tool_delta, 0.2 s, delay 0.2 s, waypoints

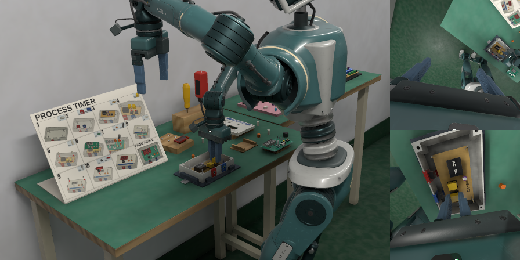R 37 773 1602, 0 100 -1, -71 0 70, 18. L -122 379 1238, 0 100 0, 40 0 92, 110. Base. Camera 818, -2 38 92, 100 4 0

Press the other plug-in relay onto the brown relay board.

R499500508500499500482 L500500501 B500500500
